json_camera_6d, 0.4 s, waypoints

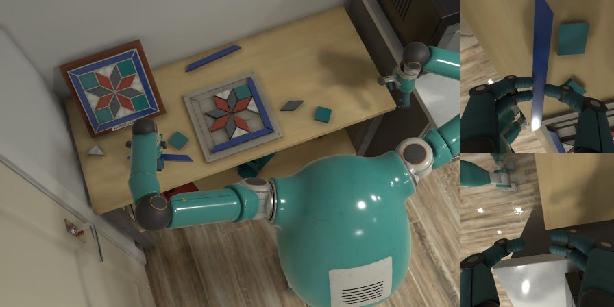R 527 -184 1647, 6 37 93, -21 -90 38, 35, tips 0 -27 129, 12 25 131, -12 25 131. L -234 14 1716, 6 35 93, 7 -93 35, 14, tips 0 18 130, 12 -13 130, -12 -13 130. Base. Camera 1649, -6 -36 -93
{"right": {"position": [0.527, -0.184, 1.647], "rotation": [-0.975, 0.220, -0.024, -0.213, -0.902, 0.376], "gripper": 0.035, "thumb": [0.000, -0.027, 0.129], "index": [0.012, 0.025, 0.131], "middle": [-0.012, 0.025, 0.131]}, "left": {"position": [-0.234, 0.014, 1.716], "rotation": [-0.996, -0.040, 0.080, 0.065, -0.935, 0.349], "gripper": 0.014, "thumb": [0.000, 0.018, 0.130], "index": [0.012, -0.013, 0.130], "middle": [-0.012, -0.013, 0.130]}, "base": [0.000, 0.000, 0.000]}

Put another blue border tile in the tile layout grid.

{"right": {"position": [0.527, -0.184, 1.647], "rotation": [-0.975, 0.220, -0.024, -0.213, -0.902, 0.376], "gripper": 0.035, "thumb": [0.000, -0.027, 0.130], "index": [0.012, 0.025, 0.131], "middle": [-0.012, 0.025, 0.131]}, "left": {"position": [-0.147, -0.060, 1.738], "rotation": [-0.717, -0.634, 0.289, 0.694, -0.687, 0.214], "gripper": 0.000, "thumb": [0.000, 0.015, 0.127], "index": [0.012, -0.011, 0.129], "middle": [-0.012, -0.011, 0.129]}, "base": [0.000, 0.000, 0.000]}
